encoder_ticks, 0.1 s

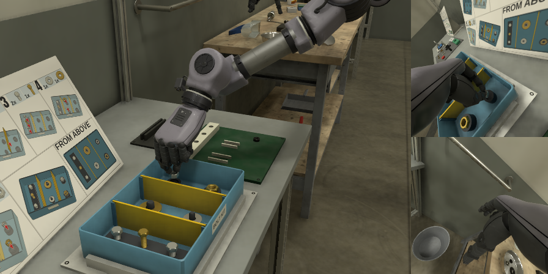R joints -13 0 127 0 -77 0, 391 -270 243, 0 0 -100, 100 0 0, 96, tips 15 -12 123, 26 105 124, 5 106 125, -16 106 122, -40 102 103. L joints -7 36 59 1 -42 79, 315 681 62, 0 -1 -100, -32 -95 1, 0, tips 14 -38 124, 21 -53 124, 5 -45 63, -12 -43 56, -28 -40 51. Torso joints 726. Base. Camera -52 1372 513, 35 -83 -44, -92 -39 0
1899,2044,3497,2043,1171,2047,96,15,-12,123,26,105,124,5,106,125,-16,106,122,-40,102,103,1967,2462,2716,2055,1571,2944,0,14,-38,124,21,-53,124,5,-45,63,-12,-43,56,-28,-40,51,726,0,0,2048

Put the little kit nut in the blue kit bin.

1899,2044,3497,2044,1171,2048,96,15,-12,123,26,105,124,5,106,125,-16,106,122,-40,102,103,1971,2455,2703,2040,1580,2949,0,16,-50,120,20,-42,119,5,-45,63,-12,-43,57,-28,-40,51,726,0,0,2048
